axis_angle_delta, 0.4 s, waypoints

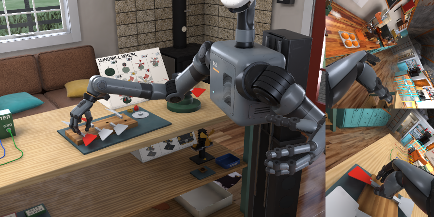R 632 -387 67, 0 1 -100, 92 39 1, 23, tips 16 27 123, 25 66 124, 6 67 125, -13 40 67. L 235 530 408, 89 -45 -1, -42 -84 34, 96, tips 17 13 122, 29 -106 124, 6 -107 125, -18 -107 121. Base. Camera 623 1164 772, -21 -90 -38, -97 24 -3

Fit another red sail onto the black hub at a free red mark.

right position: 0.0 -0.1 -1.8; gripper: 2.3; thumb: 0.1 0.1 0.0; index: 0.0 -0.1 0.0; middle: 0.0 -0.1 0.0; ring: 0.0 0.0 0.0
base: 0.0 0.0 0.0
